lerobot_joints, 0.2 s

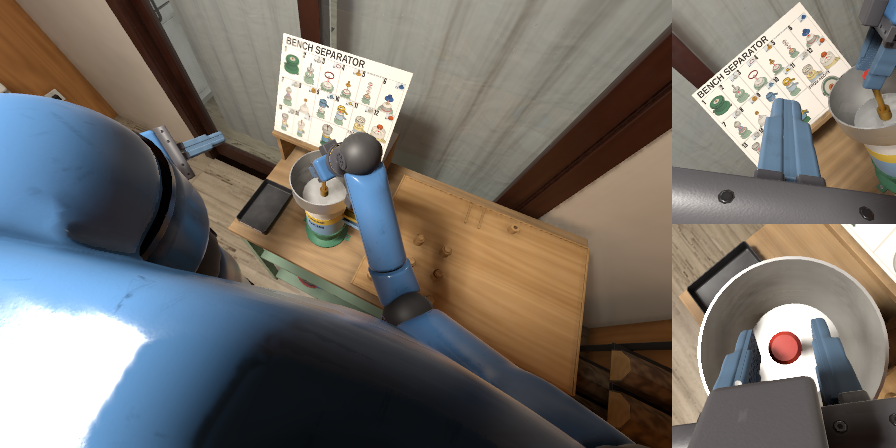R joints -49 27 104 7 -94 -8, 454 250 361, 31 53 -79, 86 -50 0, 44. L joints 82 5 142 94 -107 103, 323 410 503, 92 -33 -21, -38 -63 -67, 0. Torso joints 737. Base. Camera 86 28 902, 40 20 -90, 45 -89 0
{"right_j1.pos": -48.7, "right_j2.pos": 27.4, "right_j3.pos": 104.0, "right_j4.pos": 6.8, "right_j5.pos": -94.3, "right_j6.pos": -8.3, "right_grip.pos": 46, "left_j1.pos": 82.1, "left_j2.pos": 5.1, "left_j3.pos": 142.2, "left_j4.pos": 93.6, "left_j5.pos": -106.6, "left_j6.pos": 103.2, "left_grip.pos": 0, "t1.pos": 736.9, "forward.pos": 0.0, "left.pos": 0.0, "turn_left.pos": 0.0}

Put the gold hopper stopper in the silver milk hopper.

{"right_j1.pos": -48.4, "right_j2.pos": 30.4, "right_j3.pos": 106.6, "right_j4.pos": 7.1, "right_j5.pos": -99.9, "right_j6.pos": -7.8, "right_grip.pos": 75, "left_j1.pos": 82.0, "left_j2.pos": 5.1, "left_j3.pos": 142.2, "left_j4.pos": 93.6, "left_j5.pos": -106.6, "left_j6.pos": 103.2, "left_grip.pos": 0, "t1.pos": 736.8, "forward.pos": 0.0, "left.pos": 0.1, "turn_left.pos": 0.0}
